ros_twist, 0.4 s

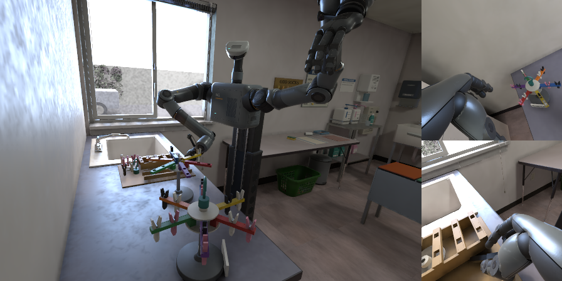R 311 -144 46, 51 -50 -70, -83 -50 -24, 11, tips 17 27 124, 25 65 125, 6 44 75, -13 40 66. L 441 606 579, 0 0 -100, -100 0 0, 96, tips 17 13 122, 29 -106 123, 6 -107 125, -18 -107 121. Base. Camera 1023 818 535, -67 -69 -28, -73 68 6

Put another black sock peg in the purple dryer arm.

right_twist: {linear: {x: 0.000, y: 0.000, z: -0.042}, angular: {x: 0.00, y: 0.00, z: 0.00}}
right_gripper: {position: 0.010}
right_thumb: {thumb_x: 0.000, thumb_y: 0.000, thumb_z: 0.000}
right_index: {index_x: 0.000, index_y: 0.000, index_z: 0.000}
right_middle: {middle_x: 0.000, middle_y: 0.000, middle_z: 0.000}
right_ring: {ring_x: 0.000, ring_y: 0.000, ring_z: 0.000}
left_twist: {linear: {x: 0.000, y: 0.000, z: 0.000}, angular: {x: 0.00, y: 0.00, z: 0.00}}
left_gripper: {position: 0.096}
left_thumb: {thumb_x: 0.000, thumb_y: 0.000, thumb_z: 0.000}
left_index: {index_x: 0.000, index_y: 0.000, index_z: 0.000}
left_middle: {middle_x: 0.000, middle_y: 0.000, middle_z: 0.000}
left_ring: {ring_x: 0.000, ring_y: 0.000, ring_z: 0.000}
cmd_vel: {linear: {x: 0.000, y: 0.000}, angular: {z: 0.000}}
